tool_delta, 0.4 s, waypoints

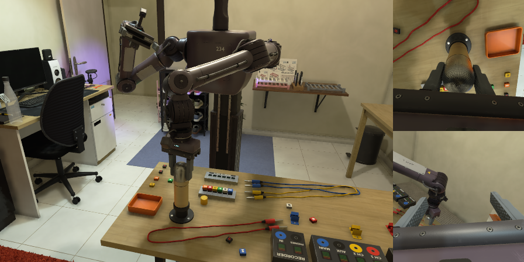R -192 65 980, 30 9 -95, -85 -43 -31, 110. L -42 443 729, 0 100 1, -88 0 48, 48. Base. Camera 607, 1 38 93, 100 -1 0

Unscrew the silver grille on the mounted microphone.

R500500500500500500500 L500497501501499500513 B500500500
